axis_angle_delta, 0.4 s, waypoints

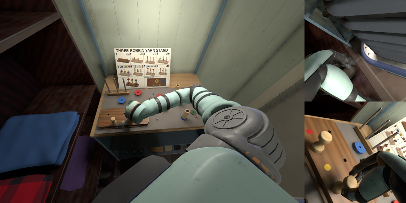R 396 -140 912, 0 0 -100, 99 -15 0, 23, tips 14 21 104, 18 57 106, 3 56 105. L 39 247 466, -25 13 -96, -85 44 28, 81, tips 13 10 103, 18 -89 104, 3 -90 105. Base. Head -36 48. Camera 86 -45 1436, 50 -39 -77, -58 -81 4

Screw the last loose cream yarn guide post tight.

right position: -0.1 0.0 0.0; rotation: 0.01 0.00 1.00 45.9; gripper: 2.7; thumb: 0.0 -0.1 0.0; index: 0.0 0.2 0.0; middle: 0.0 0.3 0.0
left position: 0.0 0.0 0.0; thumb: 0.0 0.0 0.0
base: 0.0 0.0 0.0
